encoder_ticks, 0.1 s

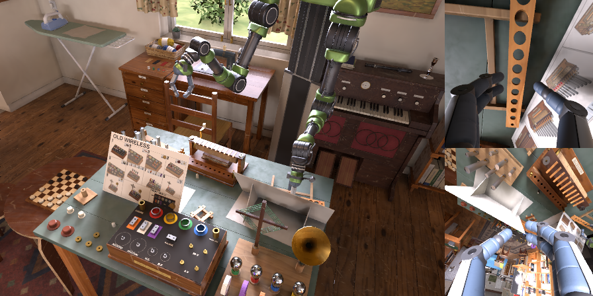R joints 5 20 122 0 -85 -150, 603 -222 431, 38 29 -88, -86 46 -23, 21, tips 0 -20 146, 12 19 147, -12 19 147. L joints 18 -12 100 -11 -52 -162, 406 346 55, -1 -1 -100, 85 52 -2, 49, tips 0 34 145, 12 -33 147, -12 -33 147. Torso joints 729. Base. Camera 1348 774 1133, -55 -53 -64, -71 70 3
2101,2275,3439,2044,1081,341,21,0,-20,146,12,19,147,-12,19,147,2247,1914,3189,1921,1459,202,49,0,34,145,12,-33,147,-12,-33,147,729,0,0,2048

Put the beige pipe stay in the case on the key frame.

2101,2275,3439,2044,1081,342,21,0,-20,146,12,19,147,-12,18,147,2248,1917,3186,1921,1459,201,49,0,34,145,12,-33,147,-12,-33,147,729,0,0,2048
